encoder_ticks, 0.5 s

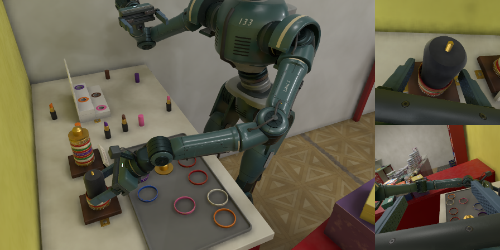R joints 43 47 -15 122 -62 56 -23, 398 -97 382, 15 99 -7, 99 -15 -8, 110. L joints 62 27 -63 57 -109 32 -10, 734 156 72, 72 -42 -56, -50 -86 0, 75. Torso joints 417. Base. Camera 890 762 703, -49 -65 -59, -80 60 0
2541,2587,1874,3434,1341,2690,1789,110,2758,2356,1334,2702,803,2414,1937,75,417,0,0,2048

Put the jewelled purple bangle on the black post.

2538,2587,1874,3434,1342,2690,1787,110,2693,2531,1317,2989,729,2420,2078,75,418,0,0,2048
